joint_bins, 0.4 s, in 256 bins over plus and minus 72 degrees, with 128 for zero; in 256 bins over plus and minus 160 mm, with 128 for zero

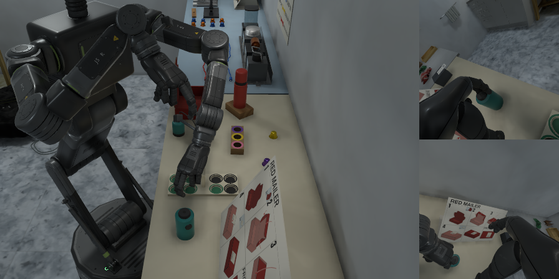R joints 89 29 -53 101 59 -110 56, 497 -125 1257, 0 0 -100, 100 0 0, 96, tips 15 -12 123, 24 105 124, 6 106 125, -10 40 66, -22 39 59. L joints 84 13 -105 73 -71 39 147, 488 -72 935, -1 0 -100, -13 99 0, 74, tips 15 -2 124, 24 -91 125, 7 -91 125, -10 -40 66, -21 -39 59. Torso joints 381. Base. Camera 1050 -727 1778, -47 64 -61, 80 59 0

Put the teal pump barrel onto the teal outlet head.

128 128 128 128 128 128 128 255 128 128 128 128 128 128 128 128 128 128 128 128 128 128 128 120 103 138 89 128 138 119 197 128 128 128 128 128 128 128 128 128 128 128 128 128 128 128 128 128 128 128
